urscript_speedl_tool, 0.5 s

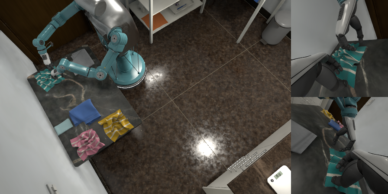R -843 1608 928, 1 100 -3, 24 -3 -97, 26, tips 15 27 125, 21 67 126, 4 67 125. L -765 1608 826, -2 100 -1, 98 2 18, 30, tips 15 -24 125, 21 -69 125, 4 -69 125. Base. Camera 2409, -3 93 37, 100 3 0

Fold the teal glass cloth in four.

speedl(in_tool([-0.001, -0.006, 0.042, 0.01, -0.01, 0.00]), a=5) # right
rq_move(187) # right
set_thumb([0.000, 0.000, 0.000]) # right
set_index([0.000, 0.000, 0.000]) # right
set_middle([0.000, 0.000, 0.000]) # right
speedl(in_tool([0.007, -0.003, 0.041, 0.01, 0.01, -0.01]), a=5) # left
rq_move(176) # left
set_thumb([0.000, 0.000, 0.000]) # left
set_index([0.000, 0.000, 0.000]) # left
set_middle([0.000, 0.000, 0.000]) # left
set_base([0.000, 0.000, 0.000])
